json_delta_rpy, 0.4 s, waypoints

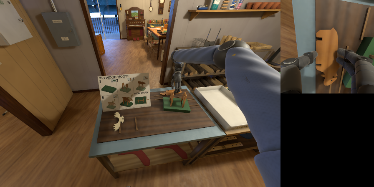R 995 -209 50, -12 -4 -99, -94 -30 13, 60, tips 0 -42 177, 15 41 178, -15 41 178. Base. Head 9 41. Camera 143 9 699, 74 12 -66, 16 -99 0

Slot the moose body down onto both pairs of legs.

{"arm": {"position": {"x": -1.4, "y": -0.3, "z": -7.6}, "rotation": {"roll": 0.0, "pitch": -0.1, "yaw": 0.0}, "thumb": {"thumb_x": 0.0, "thumb_y": 0.0, "thumb_z": 0.1}, "index": {"index_x": 0.0, "index_y": 0.3, "index_z": 0.0}, "middle": {"middle_x": 0.0, "middle_y": 0.3, "middle_z": 0.1}}, "head": {"pan": -0.1, "tilt": 0.0}}
